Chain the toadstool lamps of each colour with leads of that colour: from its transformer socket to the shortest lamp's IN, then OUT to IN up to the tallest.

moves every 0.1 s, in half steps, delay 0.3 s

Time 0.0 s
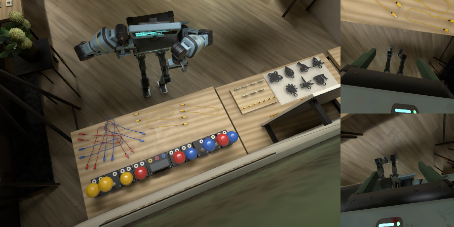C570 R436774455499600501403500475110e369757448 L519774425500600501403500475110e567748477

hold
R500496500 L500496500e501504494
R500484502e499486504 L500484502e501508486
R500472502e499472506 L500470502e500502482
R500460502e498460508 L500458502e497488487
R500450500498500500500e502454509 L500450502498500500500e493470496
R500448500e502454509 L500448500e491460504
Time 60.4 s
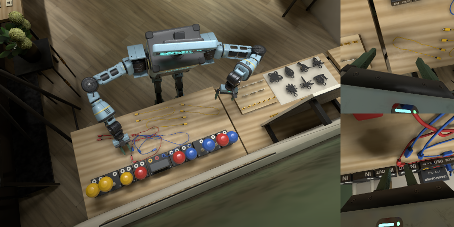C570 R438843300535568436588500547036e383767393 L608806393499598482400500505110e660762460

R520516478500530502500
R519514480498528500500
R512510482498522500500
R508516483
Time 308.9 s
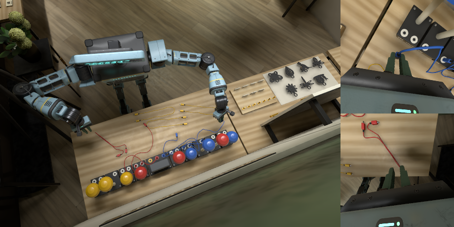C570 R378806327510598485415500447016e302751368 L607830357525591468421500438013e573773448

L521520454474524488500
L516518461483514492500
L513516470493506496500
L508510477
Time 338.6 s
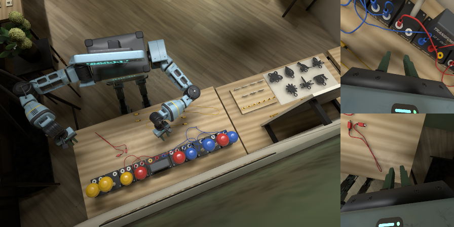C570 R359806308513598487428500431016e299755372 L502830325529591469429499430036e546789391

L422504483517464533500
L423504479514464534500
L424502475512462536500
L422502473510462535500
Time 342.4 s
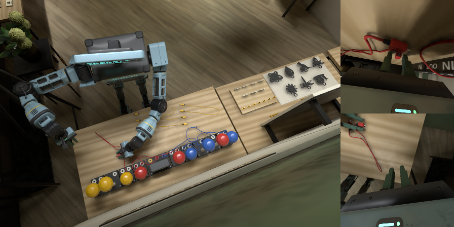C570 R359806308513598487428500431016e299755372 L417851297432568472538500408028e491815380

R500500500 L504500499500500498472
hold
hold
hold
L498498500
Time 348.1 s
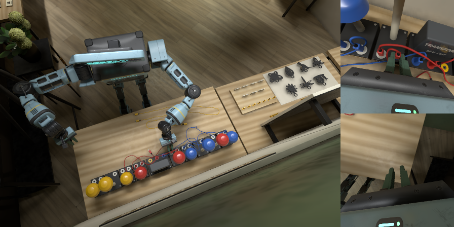C570 R359805309513598487428500431016e299755372 L515842302525572436407500463013e549791396

hold
hold
hold
L497530503508502502500
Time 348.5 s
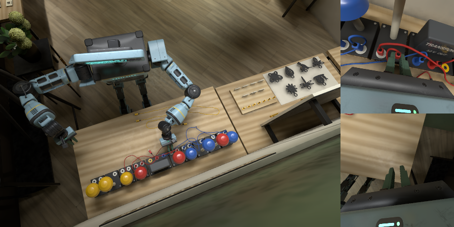C570 R359806309513598487428500431016e299755372 L515843302525573436407499463013e549792396

L498520501
L498508501506500501500
L498498500502500500513e501490496
L498496500
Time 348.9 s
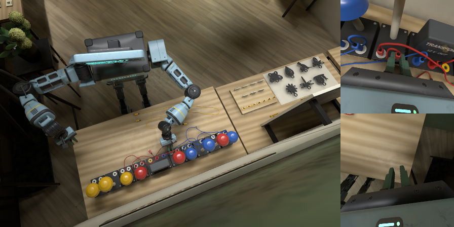C570 R359806309513598487428500431016e299755372 L515843302525573436407499463013e549792396

hold
hold
L500498502
L498490510
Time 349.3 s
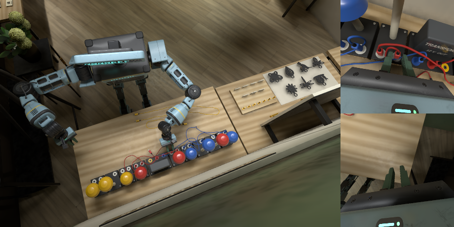C570 R359806308513598487428500431016e299755372 L514842302524574437407499463026e550791396

L490476522502500500508
L477456544506496501500
L461444560511492505500
L435454567524486512500e485474476
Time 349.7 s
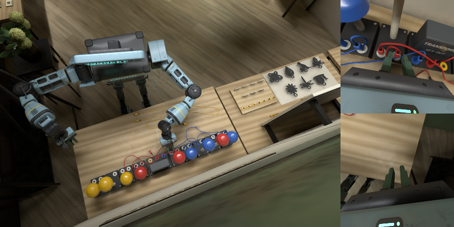C570 R359806308513598487428500431016e299755372 L514841303524574437407499463026e550790396

L411472561535480517500
L397492537540478520500
L391508509542476522500
L411516477536478523500
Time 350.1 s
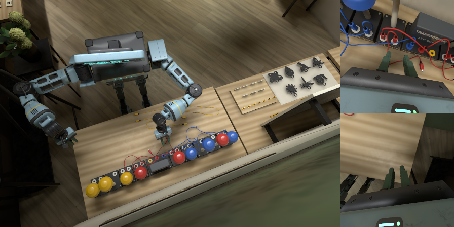C570 R359805309513598487428500431016e299755372 L503830316524583449410499456034e550786395

L438522450530482520500
L455526438528484519500
L467532443526484521500
L478538454522484520500
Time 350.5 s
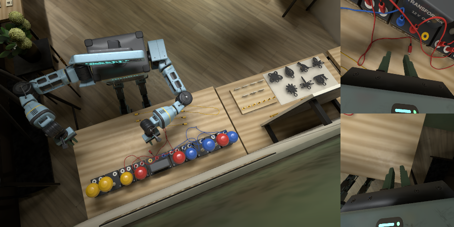C570 R359806308513598487428500431016e299755372 L483831315516596478419500441034e533787381

L488538472515488516500
L496530491508494510500
L500518498
hold
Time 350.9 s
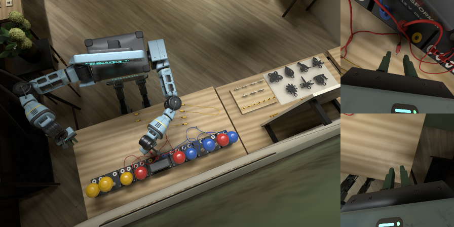C570 R359806308513598487428500431016e299755372 L476839304503600498427501432034e515787372

L500502498
hold
hold
hold
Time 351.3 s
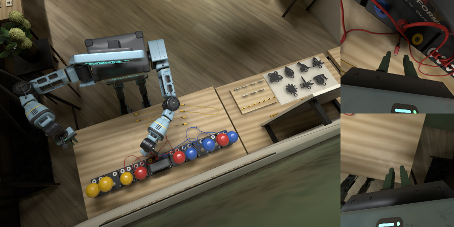C570 R359806308513598487428500431016e299755372 L475842303500600500428500431034e512788372

hold
L504520501500506500500e504502501
L508540500500512500500
L506544499500510500500
L502540500
L500530500
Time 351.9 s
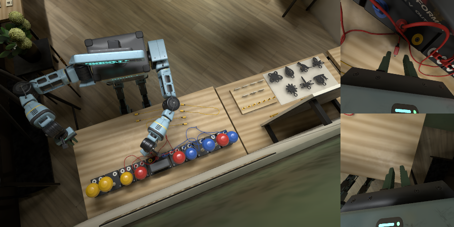C570 R359806308513598487428500431016e299755372 L476843303500600500426500432034e512789372

L500518500500500500466
L500510500
L500504500
hold
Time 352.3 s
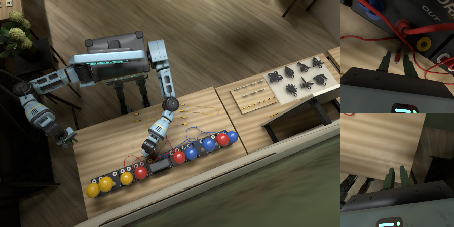C570 R359806308513598487428500431016e299755372 L477852303500600500423500436034e511792372

hold
hold
hold
hold
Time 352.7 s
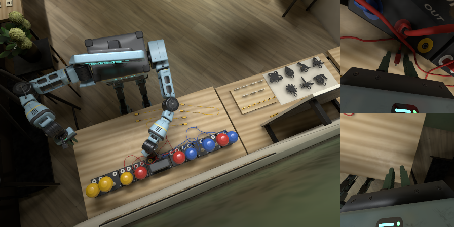C570 R359806308513598487428500431016e299755372 L477853303500600500423500436034e511793372

L500498502
L494488515500496500500
L490480533500494500500
L484482560500490500500
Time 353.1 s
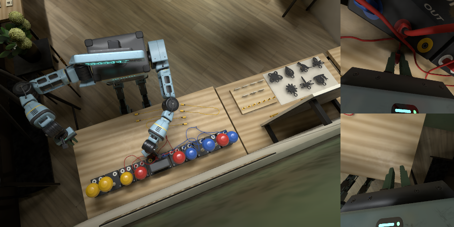C570 R359806308513598487428500431016e299755372 L476853303500600500423500436013e511793372

L474488584500488500500e555518528
L472498592500486500500e549522528
L472508590502486500500e536526529
L478516567502488500500
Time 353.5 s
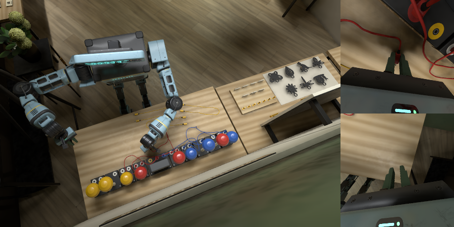C570 R359806308513598487428500431016e299755372 L473850313500600499427500431013e517795375

L487520538502490500521
L496518517
L499506506
hold
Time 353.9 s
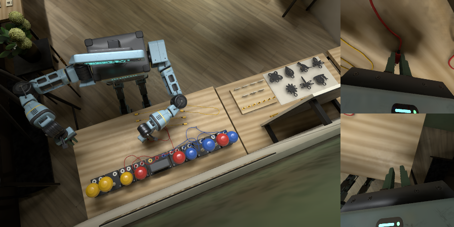C570 R359806309513598487428500431016e299755372 L468851330500600499434500425013e526800381

hold
L500492500
L500480500
L500464500
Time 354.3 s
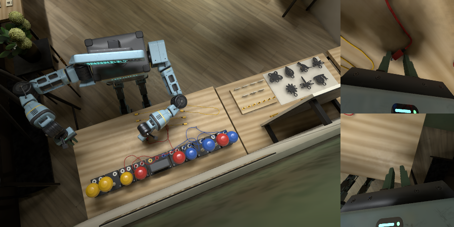C570 R359806308513598487428500431016e299755372 L468853331500600500435500424034e526801382

L498450500
L500440500
L500436500
L500446500e505466489
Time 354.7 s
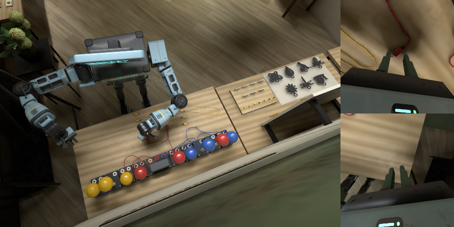C570 R359806308513598487428500431016e299755372 L468847331500600500435500424034e526800382

L498466501e506468491
L500482500e505480495
hold
hold
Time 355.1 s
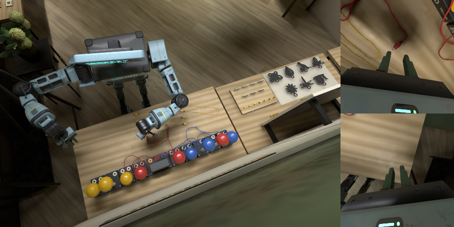C570 R359806308513598487428500431016e299755372 L468835331500600500435500424034e527793379

L500498500500500500503
L500496498
L504496493505508505500
L507498489510518511500
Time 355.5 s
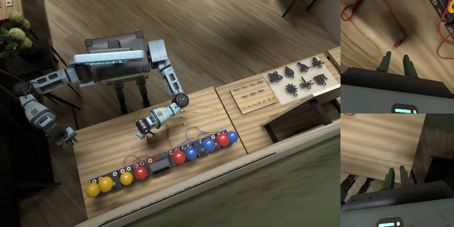C570 R359806308513598487428500431016e299755372 L468833331500600500435500424035e528791379

L507504487515528516500
L507508487521536517500
L507512489524538518500
L504514493527538517500
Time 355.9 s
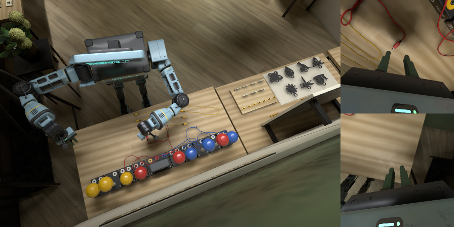C570 R359806308513598487428500431016e299755372 L469833330495600506428500430037e528790379

L503518497527540515500e462484478
L503518497528540513500e454476477
L502518499528538511500e441474471
L500518500525534506500e430482473
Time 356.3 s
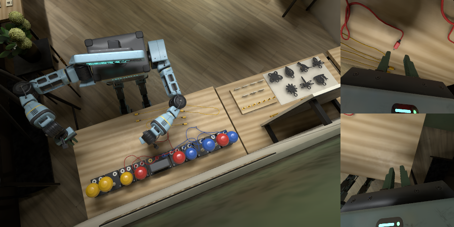C570 R359806308513598487428500431016e299755372 L470836328486595528411500454037e523791376

L502518499519526505500e434492482
L502518500514518503500e449500490
L502516500
L500512500
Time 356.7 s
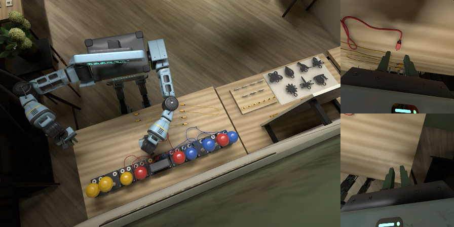C570 R359806308513598487428500431016e299755372 L470839327490586550402500479037e510786370

L500508500
L500506500
L500504500500502500500
hold
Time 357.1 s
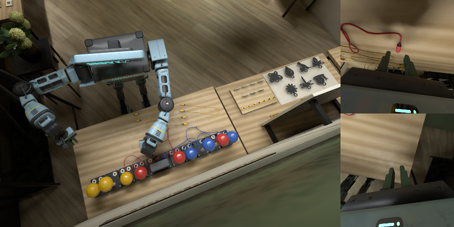C570 R359806308513598487428500431016e299755372 L470842327492584554401500485037e503786369

hold
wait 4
L498504500500496500491
L498510500500494500500
L500516500500494500500
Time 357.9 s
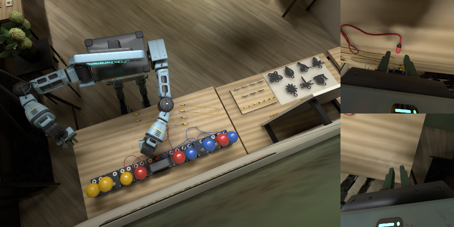C570 R359806308513598487428500431016e299755372 L470843327492584554401500486037e503787369

L500520502500496500500
L496524509
L496528517
L499524514
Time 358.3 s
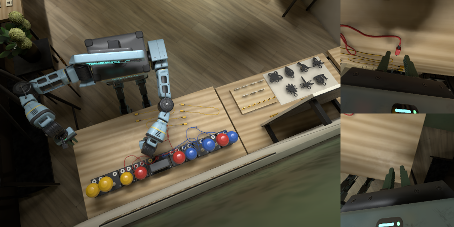C570 R359806308513598487428500431016e299755372 L470846327490584553402500482037e503788369

L500518508500498500500
L497512503
L498508501
L500504500
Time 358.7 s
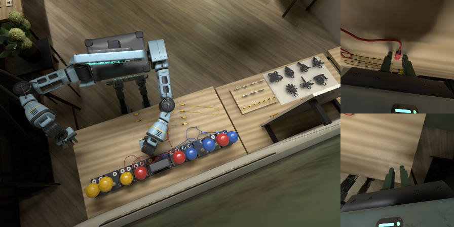C570 R359806308513598487428500431016e299755372 L470851330490584554402500482028e505791371

hold
hold
L500502500
L500500500500500500472
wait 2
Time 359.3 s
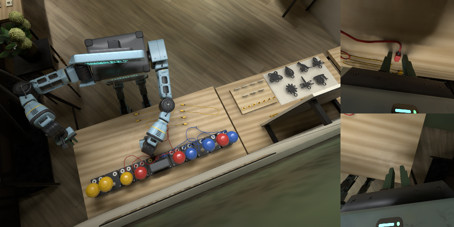C570 R359806309513598487428500431016e299755372 L470852330490584554402500481028e505792371

hold
L500496500
L500482500496500499500
L500466500492500498500
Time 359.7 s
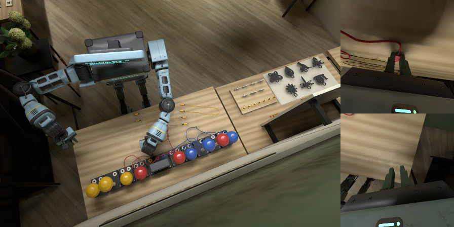C570 R359806308513598487428500431016e299755372 L470852330490584554402500481013e505792371

L508442500484498496500
L517424504474496496500e582450509
L535412510468496494500e602434522
L552410517466496494500e603440535
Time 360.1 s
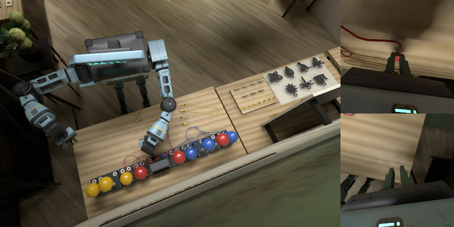C570 R359806308513598487428500431016e299755372 L469848330490586551402500481013e508791371

L567414520465494494500e604448548
L578416525461494491500
L586422527461494491500
L591428530462494489500
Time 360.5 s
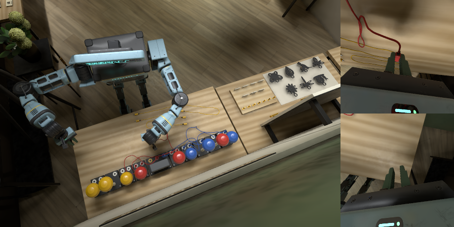C570 R359806308513598487428500431016e299755372 L477830332494595530402500478013e529779376

L599444532462494489500
L606458532462496489500
L610474531462496487500e572490612
L612490529462494487500e562502620
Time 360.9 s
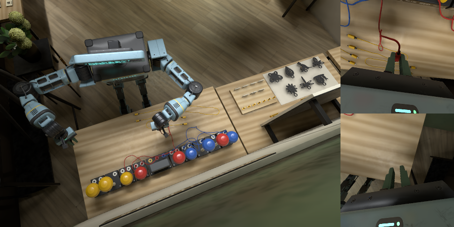C570 R359806308513598487428500431016e299755372 L496813338500600500404500473013e550770392

L615502528462494487500
L616514524462494487500
L614520515462496487500
L613526511464496485500
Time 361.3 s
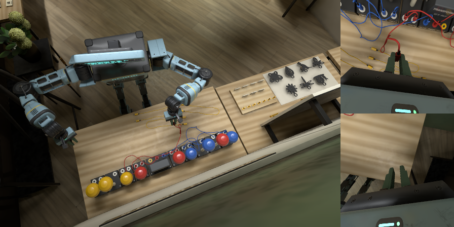C570 R359805308513598487428500431016e299755372 L520807345509595470405500470013e567768417

L603526508470496487500
L583524508478496490500
L561518504485498494500
L539512501
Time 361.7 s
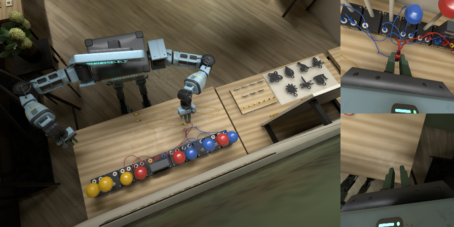C570 R359806309513598487428500431016e299755372 L545811349520581445406500466013e573771445

L520506501
L508502500500498500500
hold
hold
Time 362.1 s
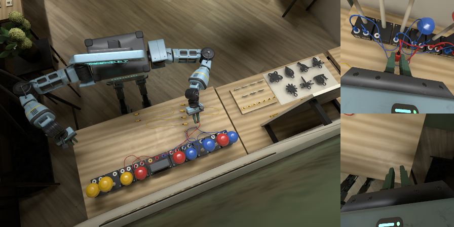C570 R359806308513598487428500431016e299755372 L559815350524573436406500465013e573770457

L515508499498498500500
L536520496494496499500
L566536491489490495500
L590550485483486492500
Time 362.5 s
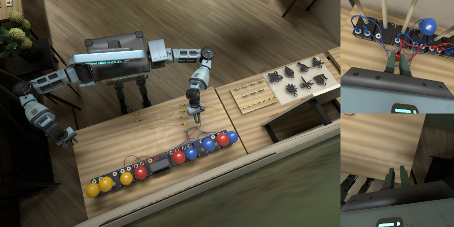C570 R359806308513598487428500431016e299755372 L560816350525573437407500464013e573770457

L601560467480482491500
L597560449480482491500
L574550440483484492500
L551538442485486492500e497532436
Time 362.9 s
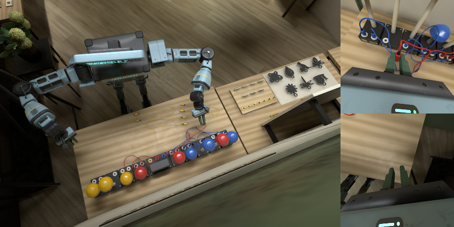C570 R359806308513598487428500431016e299755372 L574823348532567433409500458013e573771459

L532526454491492494500
L520512470497496497500
L510508486
L504504493
